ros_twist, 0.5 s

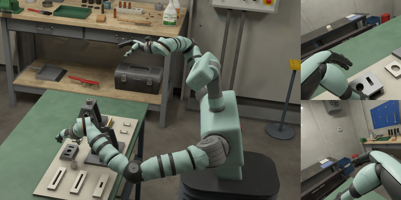R 531 -267 403, 85 32 -41, 40 -91 11, 81, tips 13 -10 103, 18 89 104, 3 90 105. L 711 61 87, -3 -44 -90, -100 10 -2, 68, tips 12 1 105, 18 -79 105, 4 -80 106. Base. Camera 270 1644 1241, 5 -87 -49, -99 -9 6

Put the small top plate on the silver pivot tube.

right_twist: {linear: {x: 0.000, y: 0.000, z: 0.000}, angular: {x: 0.00, y: 0.00, z: 0.00}}
right_gripper: {position: 0.081}
right_thumb: {thumb_x: 0.000, thumb_y: 0.000, thumb_z: 0.000}
right_index: {index_x: 0.000, index_y: 0.000, index_z: 0.000}
right_middle: {middle_x: 0.000, middle_y: 0.000, middle_z: 0.000}
left_twist: {linear: {x: 0.010, y: -0.003, z: -0.054}, angular: {x: 0.13, y: 0.03, z: 0.02}}
left_gripper: {position: 0.068}
left_thumb: {thumb_x: 0.000, thumb_y: 0.000, thumb_z: 0.000}
left_index: {index_x: 0.000, index_y: 0.000, index_z: 0.000}
left_middle: {middle_x: 0.000, middle_y: 0.000, middle_z: 0.000}
cmd_vel: {linear: {x: 0.000, y: 0.000}, angular: {z: 0.000}}
